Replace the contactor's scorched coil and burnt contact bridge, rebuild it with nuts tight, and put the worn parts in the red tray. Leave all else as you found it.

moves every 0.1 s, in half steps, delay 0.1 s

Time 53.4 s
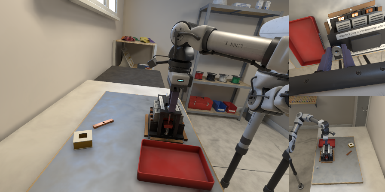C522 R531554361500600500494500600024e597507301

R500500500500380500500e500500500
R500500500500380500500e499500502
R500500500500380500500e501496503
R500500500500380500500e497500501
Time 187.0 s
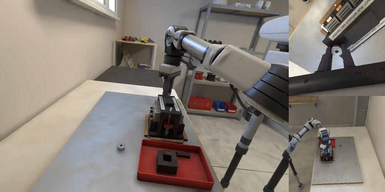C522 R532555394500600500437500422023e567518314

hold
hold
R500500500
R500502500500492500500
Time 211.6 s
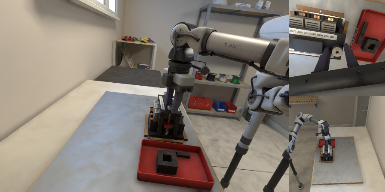C522 R531555361500600499547500412033e597508300

R500500500502382501500e501502498
R500498500502380501500e503498499
R500498500500380500500e496506498
R500500500501380498500e499498502
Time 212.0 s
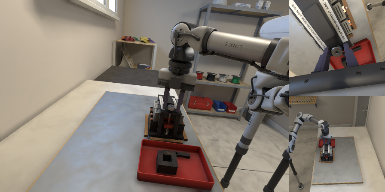C522 R531554361500600500600500492033e596508300

R500500500500380500500e502496501
R500500500500382500500e499506497
R500500500500382500500e498504499
R500500500500380500500e500502500
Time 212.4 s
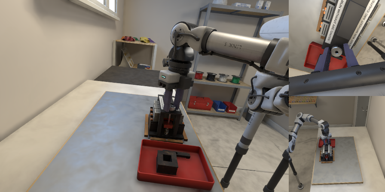C522 R531554361500600500577500564033e596508300

R500500500500380500500e502498501
R500500500500382500500e502496501
R500498500500380500500e499502497
R500500500500380500500e503498499
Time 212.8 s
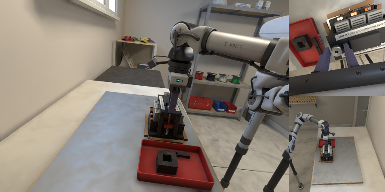C522 R531554361500600500487500599033e597508300

R500500500500382500500e504494502
R500500500500382500500e498504499
R500498500500380500500e496508498
R500500500500380500500e500500500
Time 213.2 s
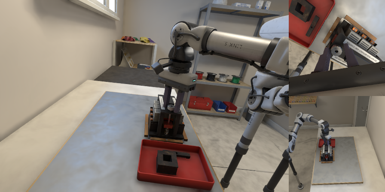C522 R531554361500600500421500561033e597507300

R500500500500380500500e500500500
R500500500500388500478e504492502
R500500500500430500500
hold
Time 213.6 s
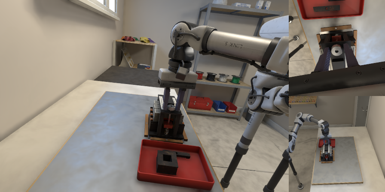C522 R531554361500600500402500480033e597506301

hold
R500500500500500500500
hold
R500500500500508500490
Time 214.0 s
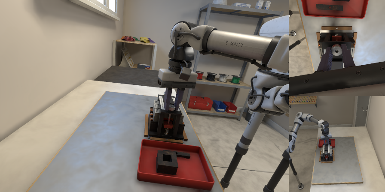C522 R531554361500600500402500479024e597506301

R500500500500550500490
R500500500500594500500
R500500500500614500500e473558488
R500500500500618500500e481538494
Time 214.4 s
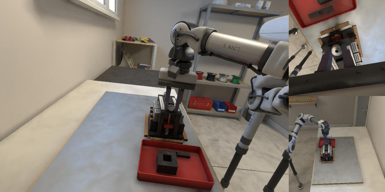C522 R531554361500600500407500536024e594514299

R500500500500620500500e490520498
R500500500500620500500e497500501
R498500499500620500500e497500501
R498500499500620500500e500498500
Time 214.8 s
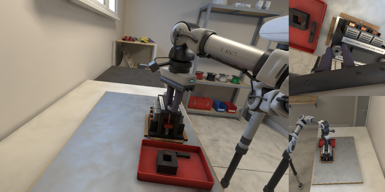C522 R531554361500600500470500595024e593516298

R497500501500620500500e497500501
R499500502500618500500e497500501
R499500502500618500500e504492502
R499500502500620500500e502496501
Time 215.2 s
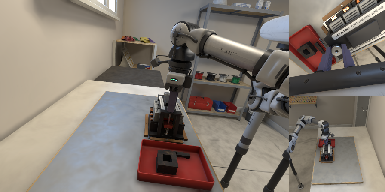C522 R531554361500600500555500584024e593516299

R499500502500620500500e500500500
R499500502500620500500e500498500
R499500502500620500500e498502499
R498500504500620500500e500498500
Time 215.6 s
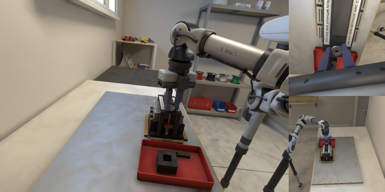C522 R531554360500600500600500509024e593516299

R500500504500620500500e498504499
R501500503502620501500e500502500
R501500503500620500500e503498499
R501500503500620500500e500500500
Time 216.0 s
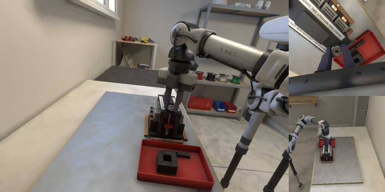C522 R531554360500600500577500436024e593516298

R501500503500620500500e500498500
R501500503500620500500e498504499
R501500503501620498500e500500500
R502500501501610498510e496508498
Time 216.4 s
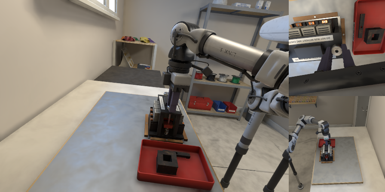C522 R531554361500600500499500400024e592516298

R502500501500570500500
hold
hold
R500500500500492500500
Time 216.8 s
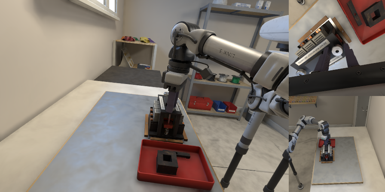C522 R531554361500600500458500409034e592518298

R500500500500450500500
R500500500500406500500
R500500500500384500500e526446511
R500500500502380501500
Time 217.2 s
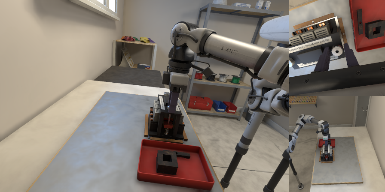C522 R531554361500600499515499401034e595510300

R500500500502380501500e513476506
R500500500500382500500e496506498
R500500500501382498500e498502499
R500500500500380500500e502498501
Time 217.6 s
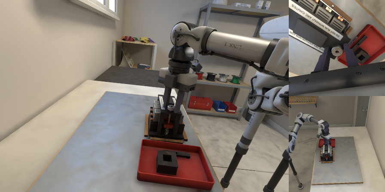C522 R531554361500600500580500440034e596508300

R500500500500380500500e499506497
R500500500500382500500e502496501
R500500500500380500500e500498500
R502500501500380500500e499506497
